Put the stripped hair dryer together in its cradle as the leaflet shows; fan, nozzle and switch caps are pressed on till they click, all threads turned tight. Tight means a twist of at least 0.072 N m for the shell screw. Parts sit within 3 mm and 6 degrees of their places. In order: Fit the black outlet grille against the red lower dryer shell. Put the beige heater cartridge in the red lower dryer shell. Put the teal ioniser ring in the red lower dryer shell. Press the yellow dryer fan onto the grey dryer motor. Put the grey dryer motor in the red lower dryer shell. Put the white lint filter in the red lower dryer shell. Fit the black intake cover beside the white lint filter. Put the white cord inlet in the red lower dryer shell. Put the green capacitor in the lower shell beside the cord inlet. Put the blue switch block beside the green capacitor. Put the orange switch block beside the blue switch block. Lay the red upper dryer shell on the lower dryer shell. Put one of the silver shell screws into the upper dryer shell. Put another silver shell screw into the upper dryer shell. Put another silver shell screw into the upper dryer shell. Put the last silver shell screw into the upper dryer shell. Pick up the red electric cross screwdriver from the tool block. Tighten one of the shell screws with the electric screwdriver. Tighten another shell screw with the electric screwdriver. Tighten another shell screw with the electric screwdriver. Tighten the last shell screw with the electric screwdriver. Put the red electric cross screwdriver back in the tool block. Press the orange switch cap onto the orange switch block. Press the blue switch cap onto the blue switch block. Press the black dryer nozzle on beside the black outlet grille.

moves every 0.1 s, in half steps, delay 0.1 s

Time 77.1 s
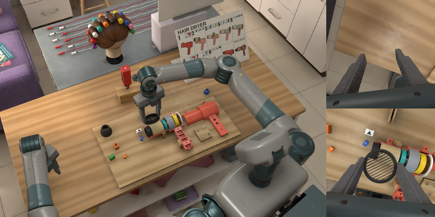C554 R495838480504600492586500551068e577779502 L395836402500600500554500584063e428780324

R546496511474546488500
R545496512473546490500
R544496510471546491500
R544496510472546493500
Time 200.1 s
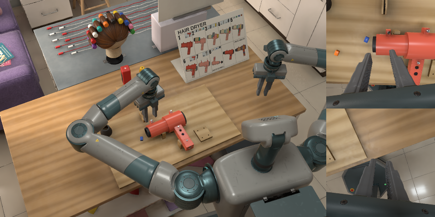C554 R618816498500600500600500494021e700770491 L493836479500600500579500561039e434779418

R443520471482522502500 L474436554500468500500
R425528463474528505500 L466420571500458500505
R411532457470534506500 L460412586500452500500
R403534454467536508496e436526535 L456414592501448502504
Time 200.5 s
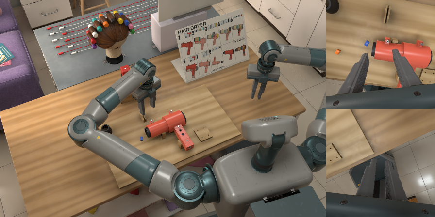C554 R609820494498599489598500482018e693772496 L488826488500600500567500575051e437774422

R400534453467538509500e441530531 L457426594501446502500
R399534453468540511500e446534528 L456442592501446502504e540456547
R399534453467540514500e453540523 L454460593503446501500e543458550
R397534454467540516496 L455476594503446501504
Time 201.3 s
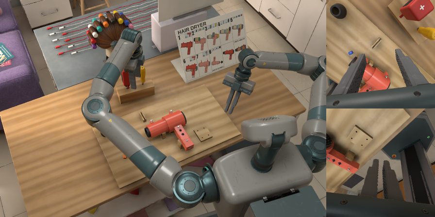C554 R577831481475589462583500444010e678784503 L474814517501600499516501599063e450765438

R394530459472540523500 L455500594501446504500
R395530461475540524497e482560502 L455500594501446504500
R397528462477538525500 L457500589503448503500
R401528465480536526490 L459500582503452503500
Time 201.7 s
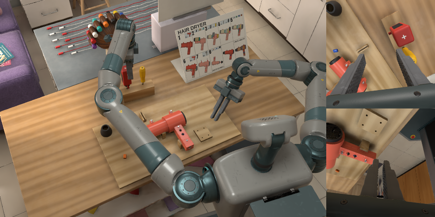C554 R561836475457579457570499429004e674793504 L468814532501600499487501599066e462764449

R401528465480536526500 L465500570503460503500
R399528466480536528500 L473500554501468504500
R399530466483538529500 L482500534501478504500
R402532469485536529500
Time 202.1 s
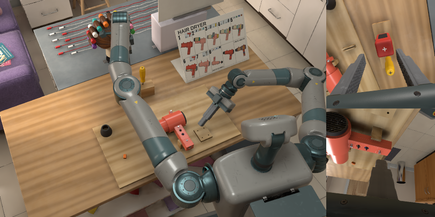C554 R546841470439568459555499417000e671803503 L463814542501600499469501595066e478762459

R423536474487528524500
R448542480491518518500
R475536490497510510500e497538491
R490524495
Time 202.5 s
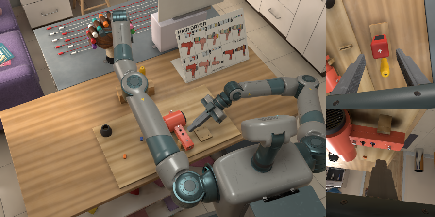C554 R536847467428559463545499411000e668813501 L462814543500600500467500594066e481762461

hold
L502498495
hold
hold
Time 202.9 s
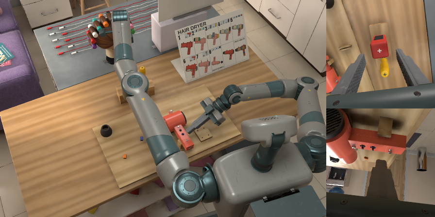C554 R536848467427559464544500410000e669813501 L462814543500600500467500594066e482762461

hold
R492514494 L499520490502498499500
R481530490 L497538486
R477542489 L495556485
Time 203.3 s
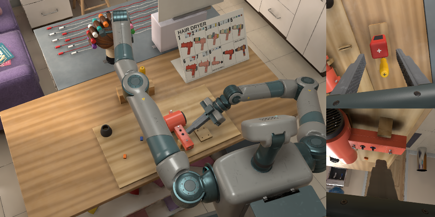C554 R535850467427559464544500410000e668814501 L462816543499600500466500594066e479764460

R479544488 L496560489502498499500
R487536494500502500500 L499558492
R494526496 L502552495
R499516496 L502548495
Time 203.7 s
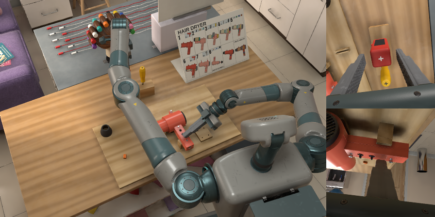C554 R532856465427559464544500410000e665818500 L461826542500600501465499594066e472769457

L502546495
R501506497500500500500 L502548495
L501548497500500500500
R502506499 L501548497
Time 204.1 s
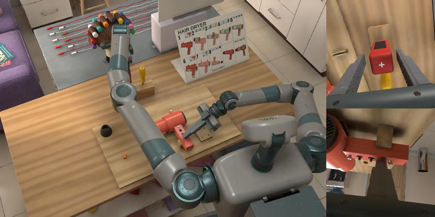C554 R532856465427558465544500410000e665819500 L461833542500600501465499594066e470773456

L501546497
L501542497
L501538497
L502528495
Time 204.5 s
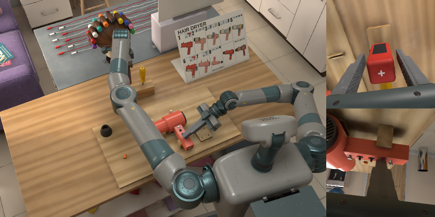C554 R532856465426558464544500410000e665819500 L461840542500600500465499594066e470777456

hold
hold
L501500497
hold
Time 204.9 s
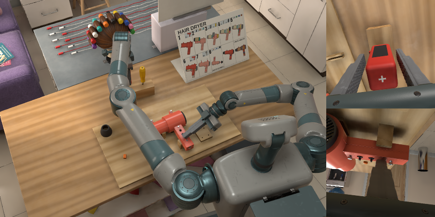C554 R532856465426558464544500410000e665819500 L461842542500600501465499594066e469778456

L501500497500500500460
L501498497500500500460
L501498497500500500460
L502498495500500500490
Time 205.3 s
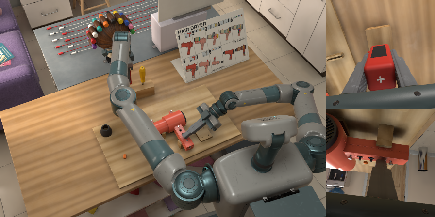C554 R532856465426558464544500410000e665819500 L461842542499600501465499594042e469778456

L502498495500500500490
L502498495500500500490
hold
hold
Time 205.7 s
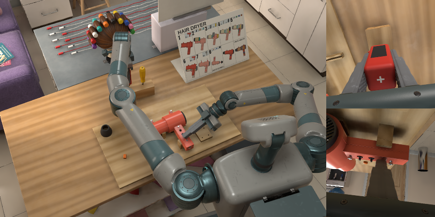C554 R532856465426558464544500410000e665819500 L461842542499600501465499594042e469778456

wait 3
L502478495
L502458495
L502434495
L503420497
L503414497
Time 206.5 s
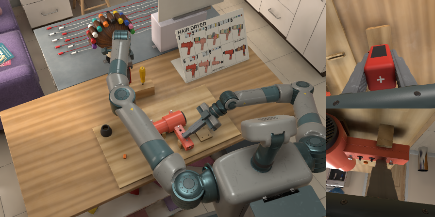C554 R532856465426558464544500410000e665819500 L461837542500600501465499594042e470774456

L504414494
L518418479
L537424459
L559436432
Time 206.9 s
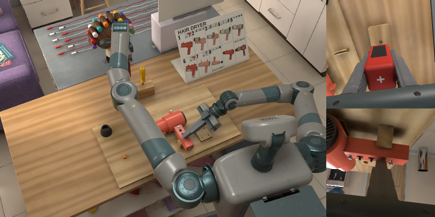C554 R532856465426558464544500410000e665819500 L462825541499600501465499594042e469768455

L575448412
L590458396
L598466389
L602470387
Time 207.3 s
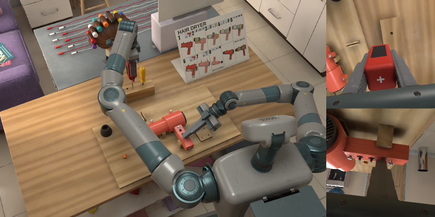C554 R532856465427558464544500410000e665819500 L473817529499600502465498594042e456765444

L603476385
L605482384
L605488384497502497500e472492468
L605492384
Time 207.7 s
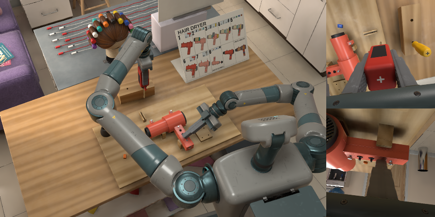C554 R532856465426558464544500410000e665819500 L489814512499600502465498594042e450764437

L605494384
L605496384
L605496384
L605496384
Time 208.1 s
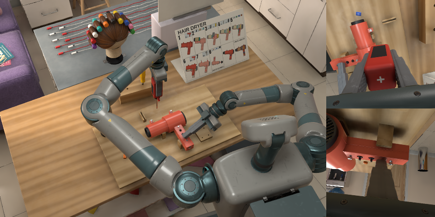C554 R532856465427558464544500410000e665819500 L504813495499600501466499594042e447763434

L605496384e511482507
L605498384e517478513
L605498384e524476519
L602500387e530476525
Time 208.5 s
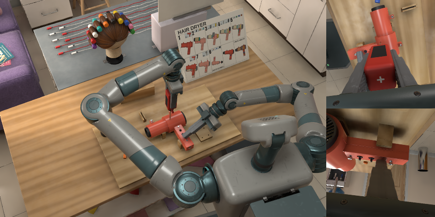C554 R532856465427558464544500410000e665819500 L520813478499600501466499594042e449759435

L596504394e536476530
L573516419
L548528445
L524526472
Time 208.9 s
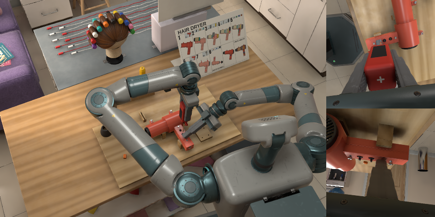C554 R532856465426558464544500410000e665819500 L533814464499600501466499594042e454757439

L511518488
hold
hold
L503498497500502500500
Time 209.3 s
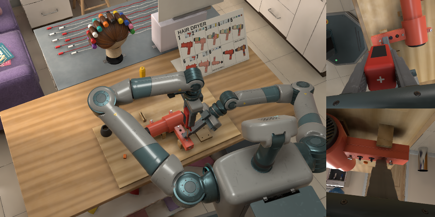C554 R532856465426558464544500410000e665819500 L535818462500600500466500594042e454758440

hold
hold
L499498498
L501510497
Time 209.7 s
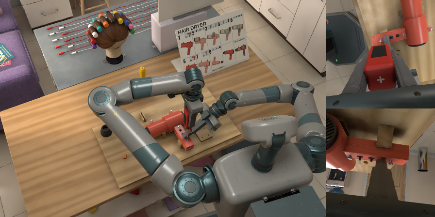C554 R532856465426558464544500410000e665819500 L535818462500600500467500594042e454758440

L501524497
L503530497
L501528497
L501522497
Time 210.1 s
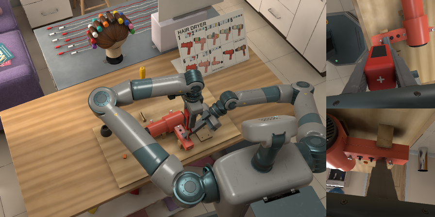C554 R532856465426558464544500410000e665819500 L536821462500600500467500594042e454761441

L501518497
L501516497
hold
L499512498499500498500
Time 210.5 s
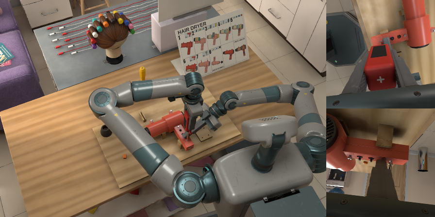C554 R532856465427558465544500410000e665819500 L536823461499600500467499594042e454762441

L500510500
hold
hold
L501508497
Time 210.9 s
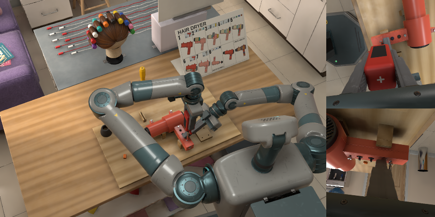C554 R532856465426558464544500410000e665819500 L535823461500600500467500594042e454762441

hold
hold
hold
L501508497
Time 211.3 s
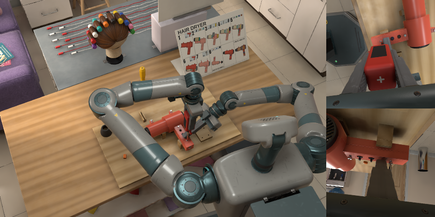C554 R532856465426558464544500410000e665819500 L536823461500600500467500594042e454762441

hold
L501510497
hold
hold
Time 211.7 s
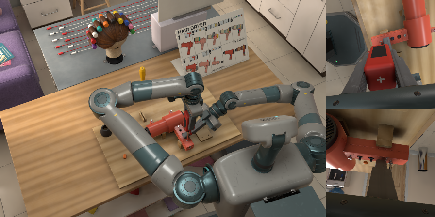C554 R532856465426558464544500410000e665819500 L536823461500600500467500594042e454762441

hold
hold
hold
hold
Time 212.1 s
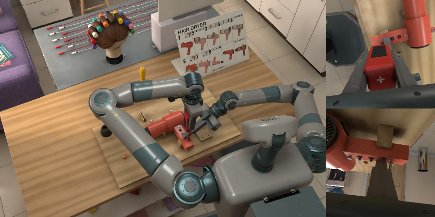C554 R532856465426558464544500410000e665819500 L536823461500600500467500594042e454762441

hold
hold
L501508497
L501510497
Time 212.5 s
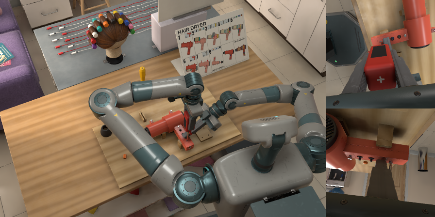C554 R532856465426558464544500410000e665819500 L536824461500600500467500594042e454762441

hold
hold
hold
hold
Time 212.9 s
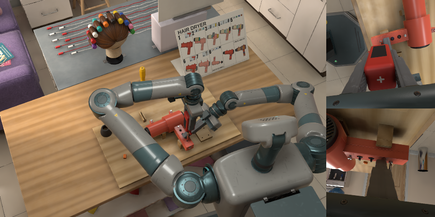C554 R532856465426558464544500410000e665819500 L536824461500600500467500594042e454762441

hold
hold
hold
L501510497
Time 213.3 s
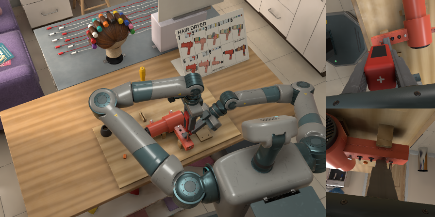C554 R532856465426558464544500410000e665819500 L536824461500600500466500594042e454762441

hold
hold
hold
hold
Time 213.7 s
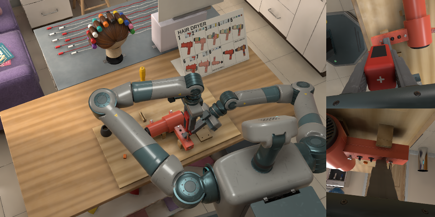C554 R532856465427558464544500410000e665819500 L535824461500600500466500594042e454762441

hold
hold
L502510499
hold
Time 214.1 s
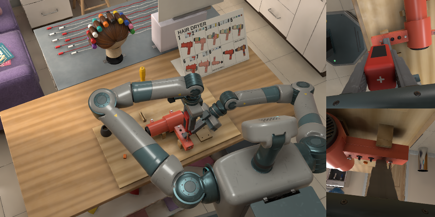C554 R532856465427558464544500410000e665819500 L535824461500600501465499593042e454762441

L502508499
hold
hold
L502508499499502498500
L501506497499500498500
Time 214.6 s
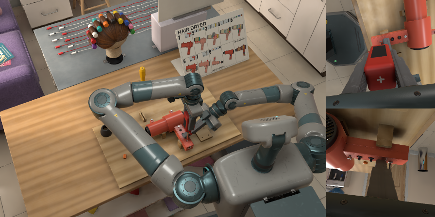C554 R532856465427558464544500410000e665819500 L535824462500600500466500594042e454762441

L501504497499498498500
L503502497499496498500
hold
L503500497500494500500
L503498497
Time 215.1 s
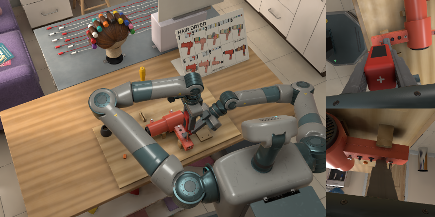C554 R532856465427558464544500410000e665819500 L535824462500600500464500593042e454762441

L501496497499494498500
L501488497
L501478497499496498500
L502464499
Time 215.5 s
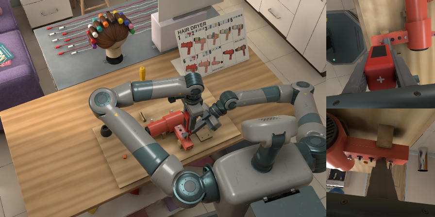C554 R532856465427558464544500410000e665819500 L535824461500600500462500592042e454762441

L498454505
L484454533500502500500
L468460564500506500500
L452468593500508500500
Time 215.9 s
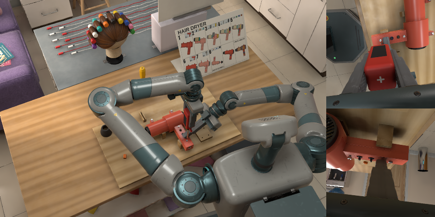C554 R532856465427558464544500410000e665819500 L535818464500600499462501592042e454759440

L447476608503510501500e496510499
L456498586503508501500e496516501
L471516557503506501500e497520503
L487522528e496516501
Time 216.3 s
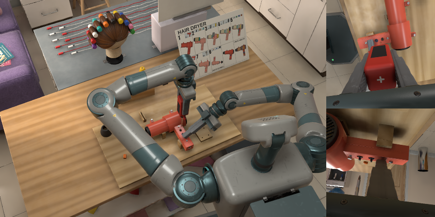C554 R532856466427558464544500410000e665819500 L527815478500600499466501594042e453761440

hold
hold
hold
hold
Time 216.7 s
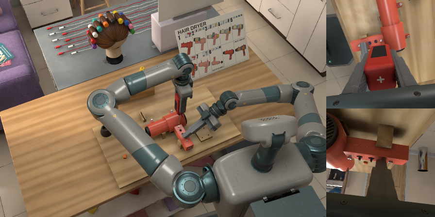C554 R532856465427558464544500410000e665819500 L526818481500600500467500594042e453762440

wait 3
L502498499
hold
hold
L501506497
L502520499
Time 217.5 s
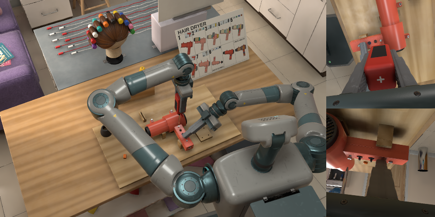C554 R532856465427558464544500410000e665819500 L526818481500600500467500594042e453762440

L502528499
L502528499
L501524497
L501520497
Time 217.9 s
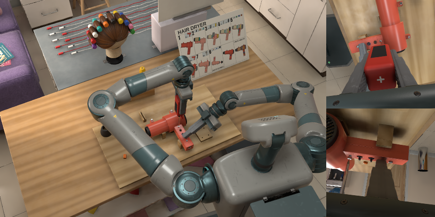C554 R532856465427558464544500410000e665819500 L526822481500600500467500594042e453765441

L501518497
L502518499
L502516499
L502512499
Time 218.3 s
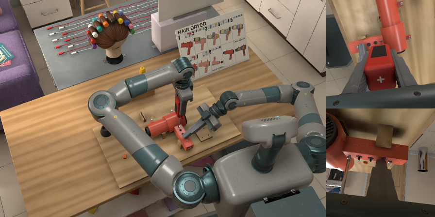C554 R532856465427558465544500410000e665819500 L526823481499600500467500594042e453765441

hold
L502510499
hold
hold
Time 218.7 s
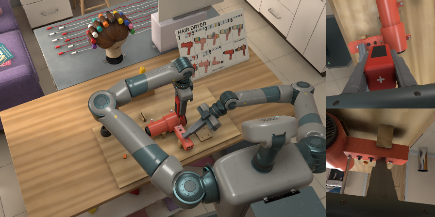C554 R532856465426558464544500410000e665819500 L526823481499600500467500594042e453765441

hold
hold
hold
L501510497
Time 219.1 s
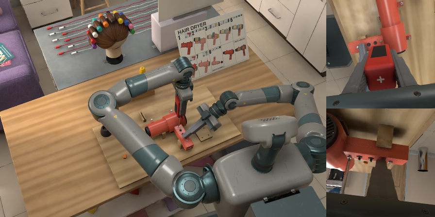C554 R532856465426558464544500410000e665819500 L526823481499600500467500594042e453765441

hold
hold
hold
hold
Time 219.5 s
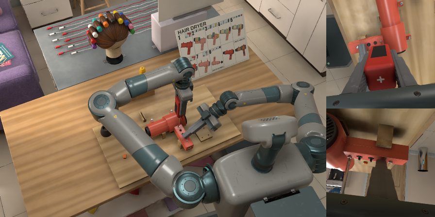C554 R532856465427558464544500410000e665819500 L526823481499600500467500594042e453765441

L502510499
hold
hold
hold
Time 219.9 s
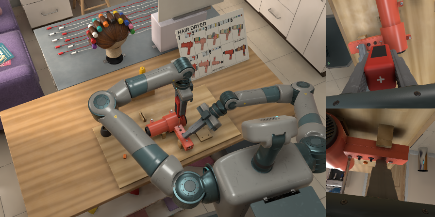C554 R532856465427558464544500410000e665819500 L526823481499600500467500594042e453765441

L502510499
hold
hold
L501510497
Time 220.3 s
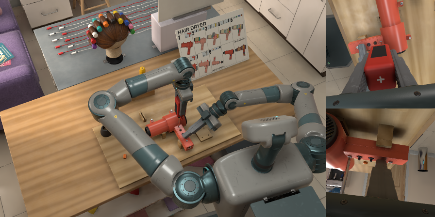C554 R532856465427558464544500410000e665819500 L526823481499600500467500594042e453766441

hold
hold
L502510499
hold
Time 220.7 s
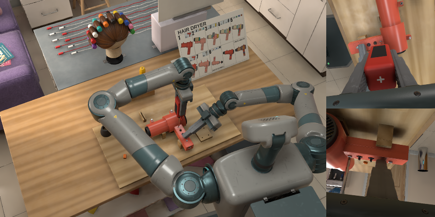C554 R532856465427558464544500410000e665819500 L526824481499600500467500594042e453766441

L502510499
hold
hold
hold
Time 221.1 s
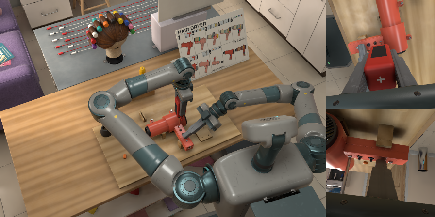C554 R532856465427558464544500410000e665819500 L526824481499600500466500594042e453766441

L501510497
hold
hold
hold
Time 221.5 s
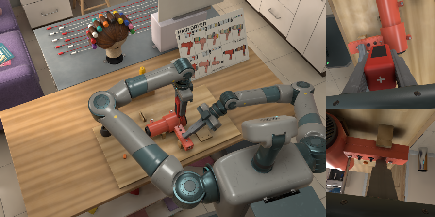C554 R532856465427558464544500410000e665819500 L526824481499600500466500594042e453766441

hold
hold
hold
L502512499
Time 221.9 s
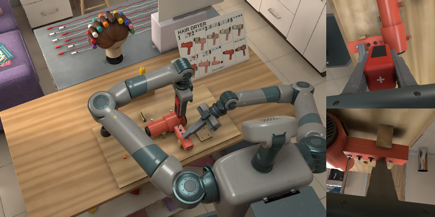C554 R532856465427558464544500410000e665819500 L526824481500600501465499593042e452766441

hold
hold
L502510499499502498500
L502508499499500498500
L502506499499498498500
